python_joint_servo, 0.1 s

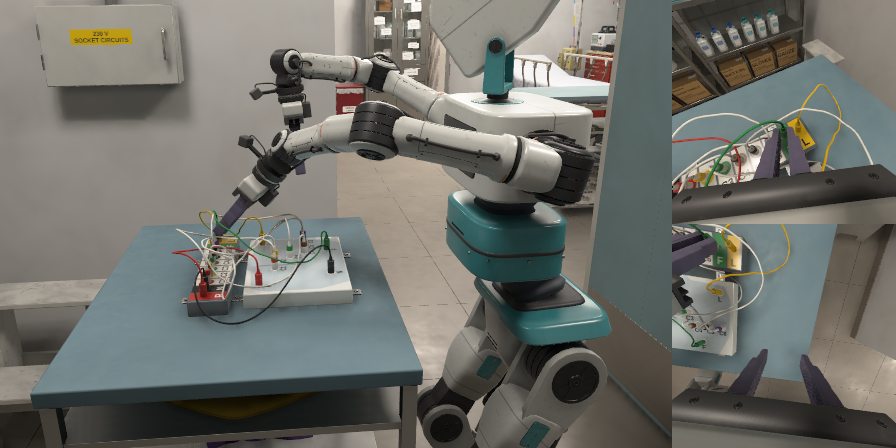R joints 124 55 -110 91 -68 102 -144, 448 -334 171, -9 0 -100, -4 -100 0, 60. L joints 105 -9 -114 63 -102 47 -117, 640 -152 77, 61 -26 -75, -38 -92 1, 12. Torso joints 334. Base. Camera 530 1158 523, -11 -94 -32, -99 12 -2
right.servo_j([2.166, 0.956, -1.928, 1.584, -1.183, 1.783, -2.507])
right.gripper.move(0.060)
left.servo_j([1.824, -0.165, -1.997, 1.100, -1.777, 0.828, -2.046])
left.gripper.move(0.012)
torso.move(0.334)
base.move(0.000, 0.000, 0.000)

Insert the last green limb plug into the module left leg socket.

left.servo_j([1.817, -0.168, -1.997, 1.084, -1.777, 0.823, -2.054])
left.gripper.move(0.000)
